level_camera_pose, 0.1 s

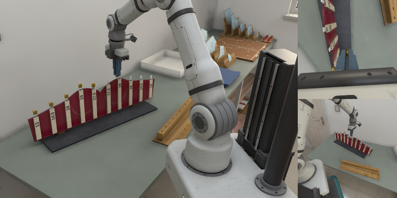R -122 501 1217, 0 100 0, 69 0 -72, 6. Base. Camera 768, 2 46 89, 100 -4 0
R470625554500600500569500428006 B500500500

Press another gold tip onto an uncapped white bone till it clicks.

R463625558499600500567501426000
